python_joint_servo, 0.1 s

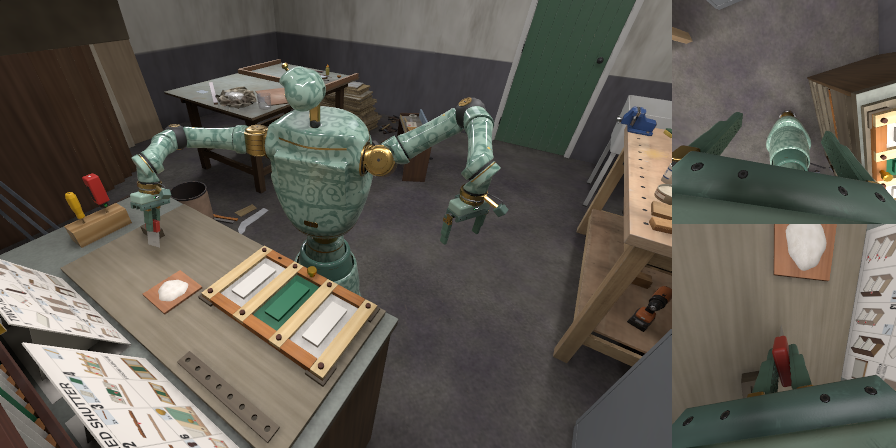R joints 103 76 -87 108 113 -97 -28, 506 -412 145, 31 0 -95, 95 -2 31, 15. L joints 41 131 -39 113 149 -92 67, 282 537 217, 0 0 -100, 70 -71 0, 110. Torso joints 283. Base. Camera 1123 444 827, -75 -26 -61, -34 94 1
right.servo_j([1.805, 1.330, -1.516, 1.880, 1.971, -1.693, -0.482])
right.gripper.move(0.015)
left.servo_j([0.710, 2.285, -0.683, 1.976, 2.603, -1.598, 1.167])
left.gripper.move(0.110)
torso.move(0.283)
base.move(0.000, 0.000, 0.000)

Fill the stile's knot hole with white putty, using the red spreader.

right.servo_j([1.737, 1.285, -1.491, 1.939, 1.790, -1.494, -0.531])
right.gripper.move(0.008)
